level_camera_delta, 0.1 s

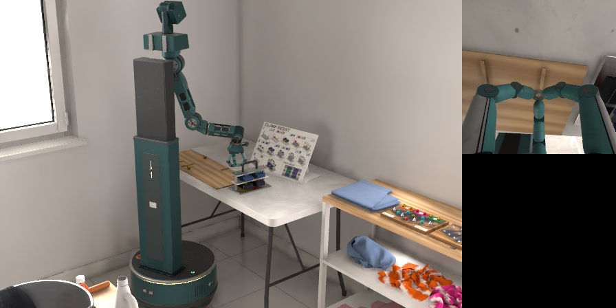R 24 1221 3387, 0 100 0, 21 0 -98, 16, tips 0 -17 136, 14 8 136, -14 8 136. Base. Camera 1288, 0 32 95, 100 0 0

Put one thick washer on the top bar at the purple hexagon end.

R501454478500513500485t500502498i495497497m504498498 B500500500
